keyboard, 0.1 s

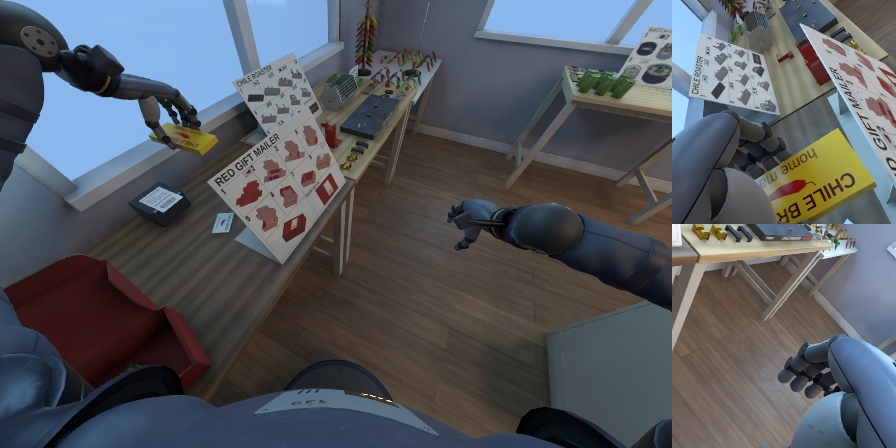R 292 441 320, -4 99 11, 10 -11 99, 60, tips 15 10 124, 21 85 125, 4 85 125, -13 85 122, -27 87 109. L -341 272 467, 7 100 1, -38 4 -93, 51, tips 15 -12 124, 21 -78 126, 4 -78 125, -13 -78 122, -27 -74 109. Base. Head 5 52. Camera 1405, 0 79 62, 100 0 0

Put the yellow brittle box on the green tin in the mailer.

R> x1 L> x15 B -24 0 0.2
